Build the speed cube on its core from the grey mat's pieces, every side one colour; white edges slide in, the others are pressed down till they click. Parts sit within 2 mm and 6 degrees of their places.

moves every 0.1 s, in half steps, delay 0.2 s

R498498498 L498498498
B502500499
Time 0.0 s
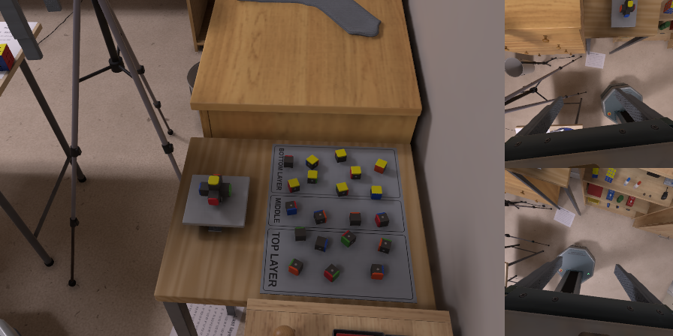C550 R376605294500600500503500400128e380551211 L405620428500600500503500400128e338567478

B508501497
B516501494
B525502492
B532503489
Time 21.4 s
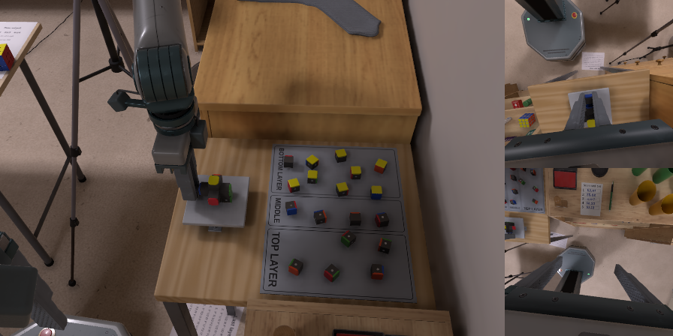C550 R447605276500600500483500401128e434551193 L463675382500600500509500600017e441594463

L500504500
L500508500
L502512500
L502510498
hold
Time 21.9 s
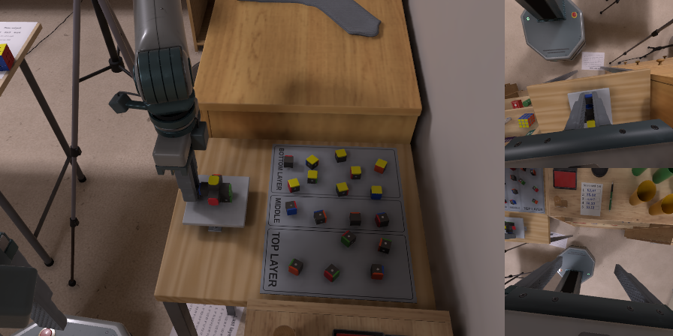C550 R447605276500600500483500401128e434551193 L463676382500600500509500600017e441594463

L500502498
hold
L498500500500500500510
L498498500500500500507
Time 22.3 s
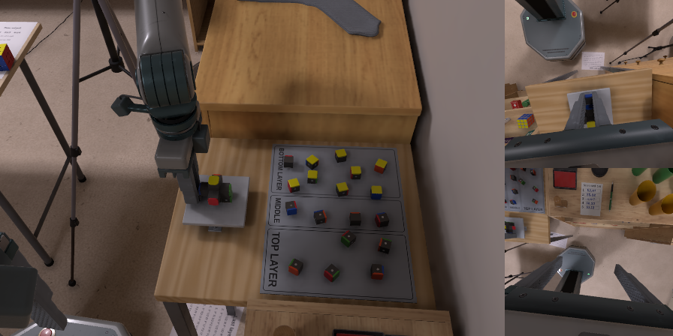C550 R447605276500600500483500401128e434551193 L464677382500600500509500600017e441595462

hold
L498498498
hold
hold
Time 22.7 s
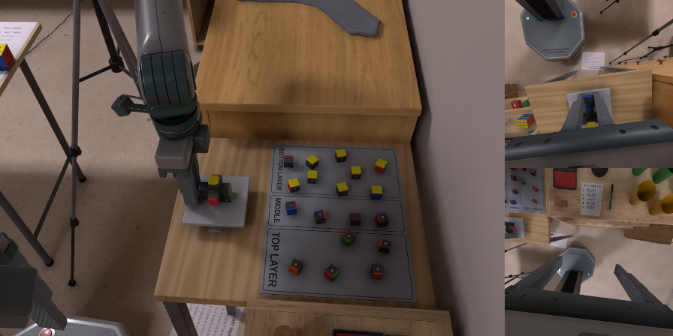C550 R447605276500600500483500401128e434551193 L464677382500600500509500600024e441595462

hold
L482500500
L470500502
L464500502
L470498504
L478498503
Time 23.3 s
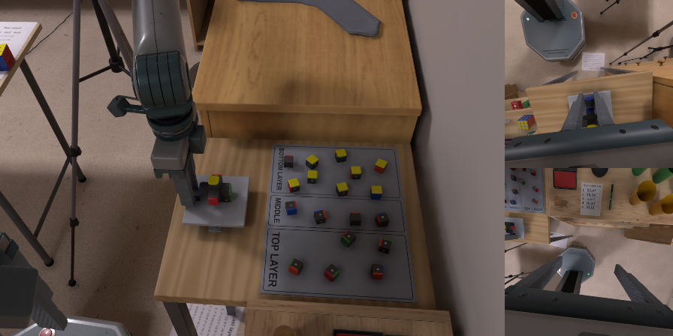C550 R447605276500600500483500401128e434551193 L461677382500600500509500600024e441595463

hold
hold
hold
L498498498502500500476
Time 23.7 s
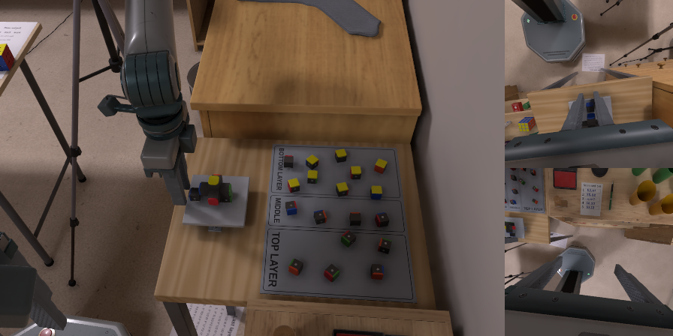C550 R447605276500600500483500401128e434551193 L458677382500600500509501600024e439596464

hold
hold
hold
L500498500
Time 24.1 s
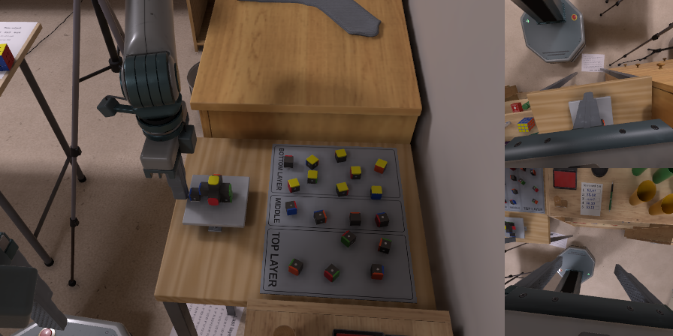C550 R447605276500600500483500401128e434551193 L458677382500600500509500600000e440596463

L506498499
L514498498
L522498495
L526498495
L524498495
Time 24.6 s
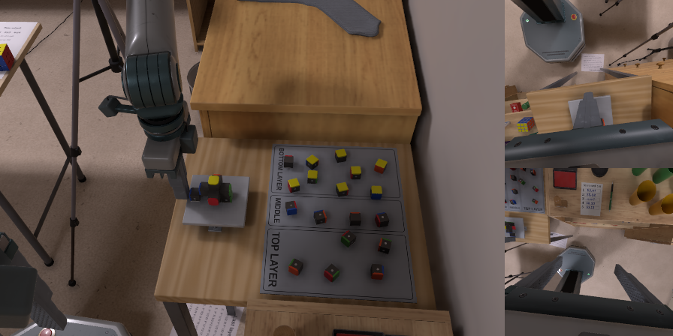C550 R447605276500600500483500401128e434551193 L459677382500600500509500600000e440596463

L522498497
L514498498
L510498499
hold
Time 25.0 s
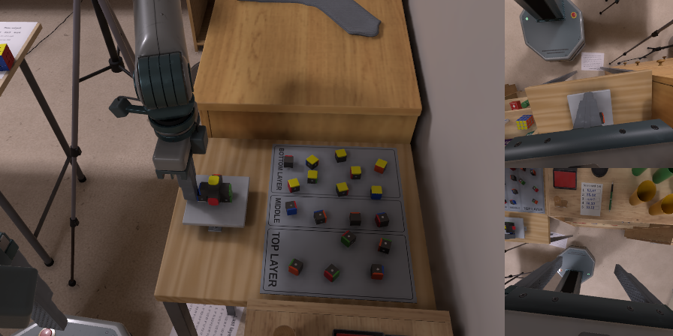C550 R447605276500600500483500401128e434551193 L463677382500600500509500600000e441596462

hold
hold
hold
L496484498
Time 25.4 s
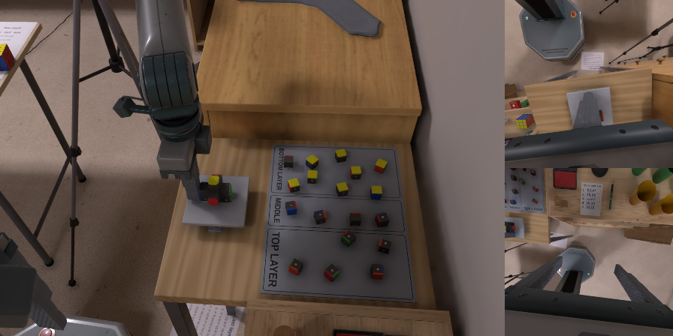C550 R446605276500600500483500401128e434551193 L464677382500600500509500600000e442596462

L492466499
L492434499e505466507
L492408501
L502404504500492500500
L515416510500480500500
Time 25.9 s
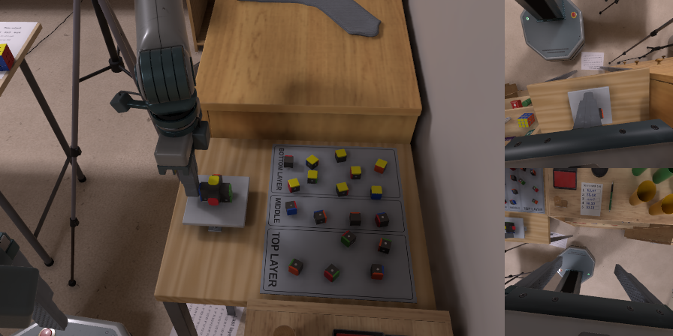C550 R447605276500600500483500401128e434551193 L464673381500600500509500600000e442594462

L537446522500460500500
L560476533500438500526
L582506546500418500500
L599526554500402500500
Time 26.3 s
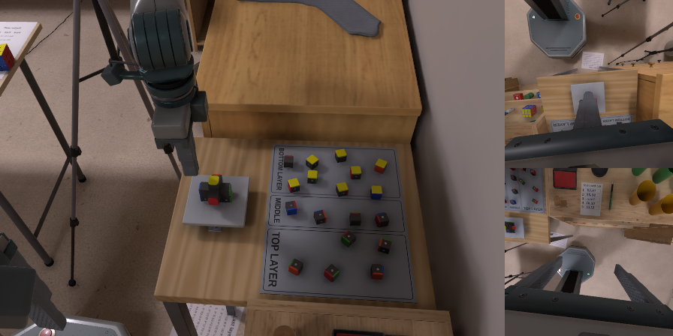C550 R447605276500600500483500401128e434551193 L466660383500600500500500600000e442587464

L608540559500394500500e500508498
L610546561500390500500
L612548561502388498500
L612550561502388498500
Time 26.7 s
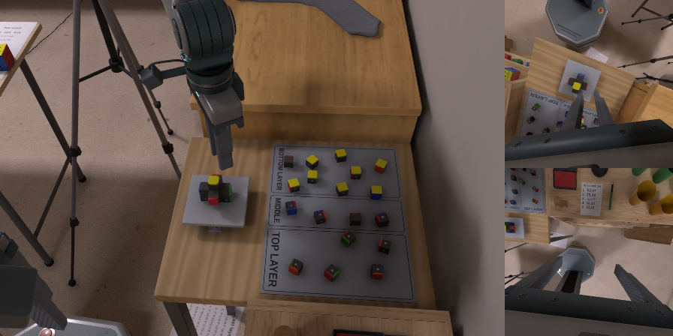C550 R447605276500600500483500401128e434551193 L480663391499600500453500589026e440588465

L604550558502396498500
L593550551502408498500
L571540540502428498500
L550528526502448498500
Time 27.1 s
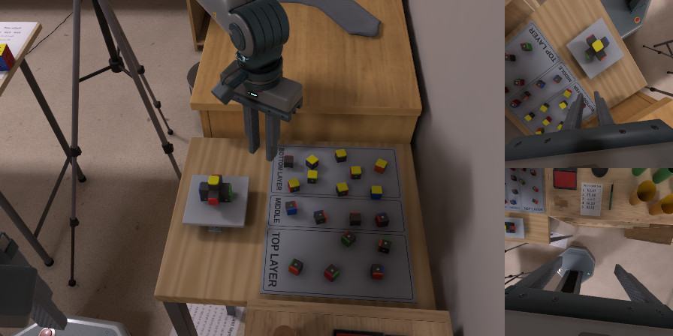C550 R447605276500600500483500401128e434551193 L500672401499600500409499541026e443591462

L528516513
hold
hold
hold
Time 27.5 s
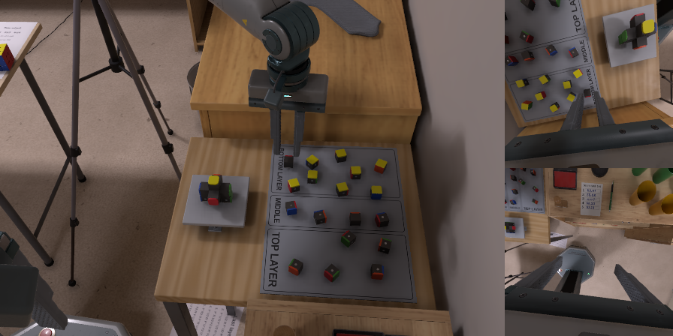C550 R447605276500600500483500401128e434551193 L508676406499600500401499515026e444593461

hold
L498508498500498500500
L496520498
L496530500500496500500
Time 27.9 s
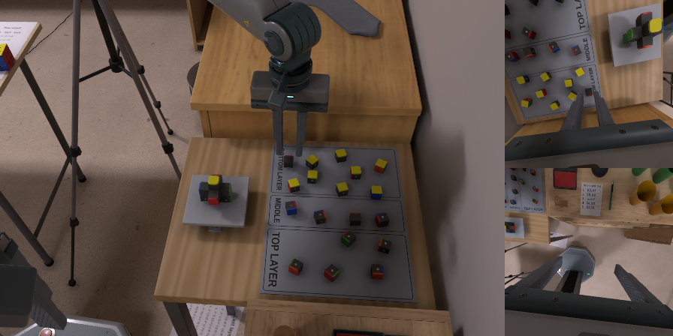C550 R447605276500600500483500401128e434551193 L508677406500600500401500513026e444594460

L496532500
L498528498
L498522498e507508491
L498514498e503502496
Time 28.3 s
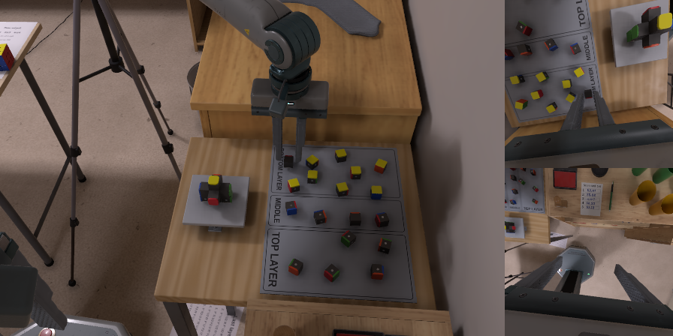C550 R447605276500600500483500401128e434551193 L508681406500600500401500511026e444595460

hold
hold
hold
hold
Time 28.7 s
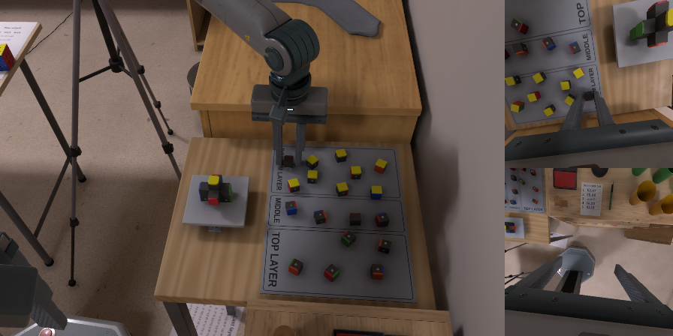C550 R447605276500600500483500401128e434551193 L508684406500600500401500511026e444596459

L498498498500500500486
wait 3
L498498498500500500492
hold
hold
L495484495500510500500
L489466489500522500500
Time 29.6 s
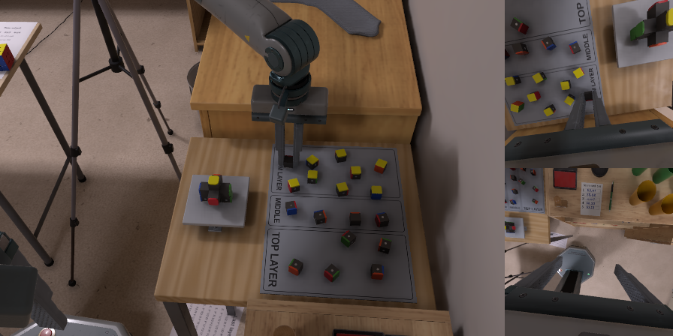C550 R447605276500600500483500401128e434551193 L508684406500600500401500511017e444596459

L481432480500544498500
L470402471500568498500
L461386462500592500500
L454388455500608500500
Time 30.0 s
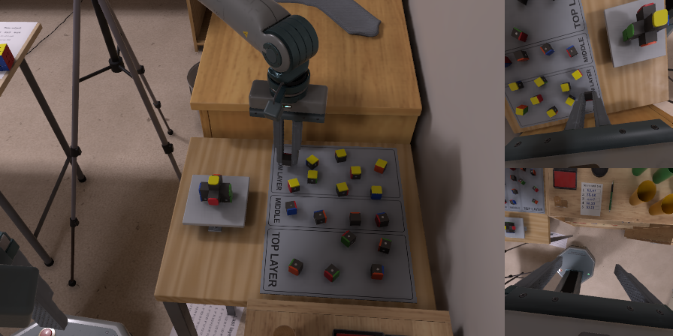C550 R447605276500600500483500401128e434551193 L507680405500600500402500521017e444594460

L452412449500616502500
L449442448500620502500e513474494
L449468448500622500500
L450484450500624500500
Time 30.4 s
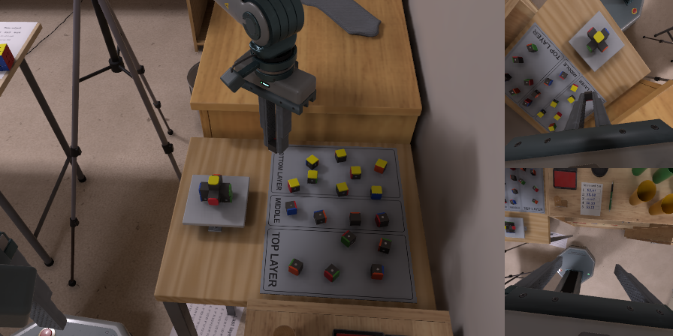C550 R447605276500600500483500401128e434551193 L501664399501600500427501568017e444588462

L450494450500624500500
L449496448500624500500
L449498448500624500500
L449498448500624500500e520500481
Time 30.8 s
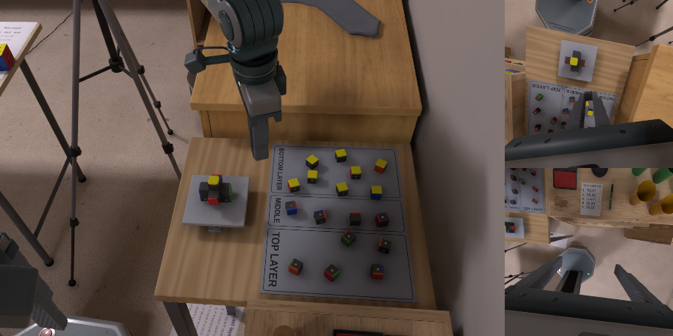C550 R447605276500600500483500401128e434551193 L494660391500600500484500599017e446586461

L450498450500624500500e522498479
L449498448500624500500e524496479
L449498448500624500500
L450498450500622502500
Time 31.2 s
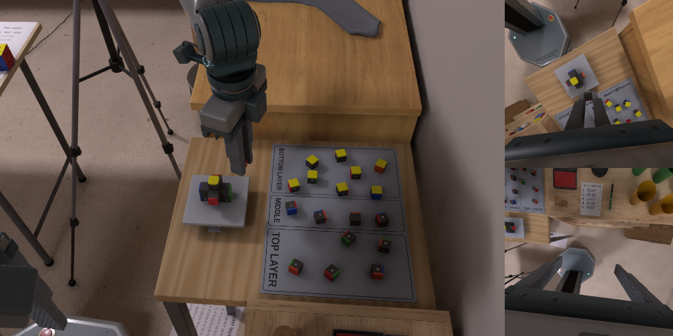C550 R447605276500600500483500401128e434551193 L486660383501600500550500587017e448586459

L452498451500618502500
L454498455500610502500
L461498462500592500500
L470498471500570500500
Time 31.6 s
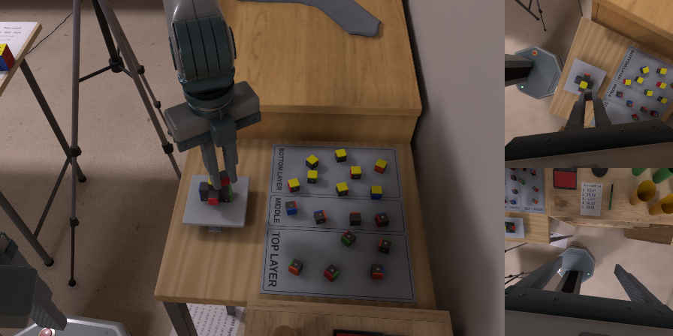C550 R447605276500600500483500401128e434551193 L479660375500600500593500538017e452586455

L482498482500544500500
L489500491
L496508497
L496522498
